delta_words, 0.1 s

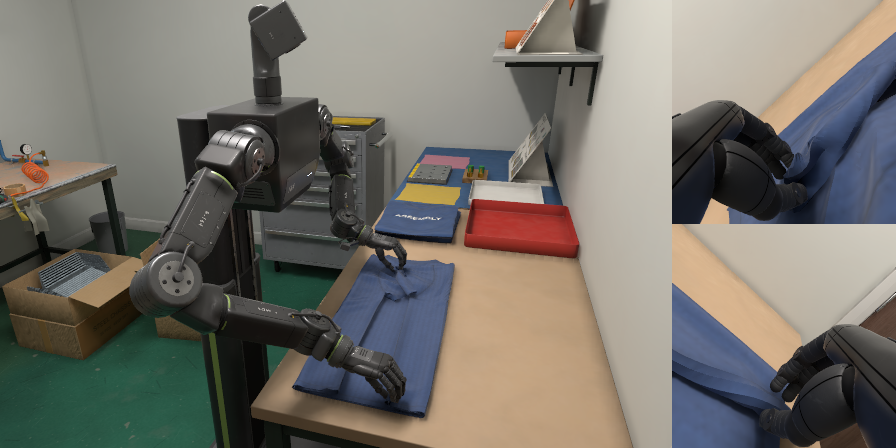R 94 667 779, 41 90 -13, 86 -44 -28, 16, tips 13 25 104, 17 53 105, 3 53 105, -11 54 102, -23 55 92. L 163 658 1302, 42 90 -14, -85 44 28, 12, tips 12 -27 104, 17 -51 105, 3 -52 105, -10 -51 102, -24 -53 92. Base. Camera 1496, -1 37 93, 100 2 0

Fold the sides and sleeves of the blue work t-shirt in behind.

R left 4 down 1 away 2 tipleft 2 open 4t500497500i500503500m500503500r500503500l500502500 L left 3 down 1 away 1 tipaway 1 tipleft 2 open 6t500504501i500497501m500497501r500496500l501496500 B500500500
